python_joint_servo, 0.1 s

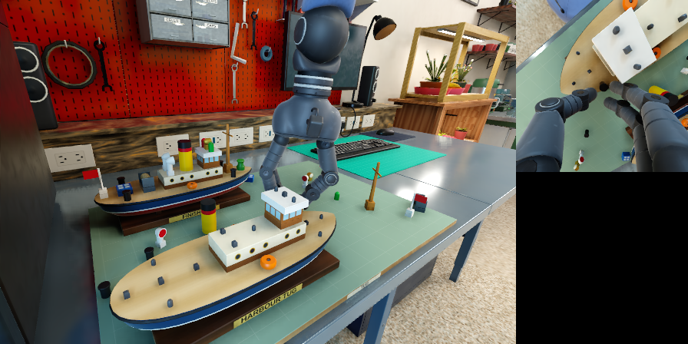R joints 109 43 -115 124 -68 5 113, 632 -179 967, 1 8 -100, 55 83 8, 16, tips 0 -20 176, 15 22 179, -15 14 177. Torso joints 717. Camera 300 76 1174, 82 -44 -36, -47 -88 3
arm.servo_j([1.909, 0.745, -2.011, 2.162, -1.183, 0.090, 1.968])
arm.gripper.move(0.016)
arm.move_thumb(0.000, -0.020, 0.176)
arm.move_index(0.015, 0.022, 0.179)
arm.move_middle(-0.015, 0.014, 0.177)
torso.move(0.717)

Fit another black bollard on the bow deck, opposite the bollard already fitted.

arm.servo_j([1.916, 0.764, -2.018, 2.114, -1.190, 0.118, 1.839])
arm.gripper.move(0.022)
arm.move_thumb(0.000, -0.023, 0.176)
arm.move_index(0.015, 0.022, 0.178)
arm.move_middle(-0.015, 0.021, 0.177)
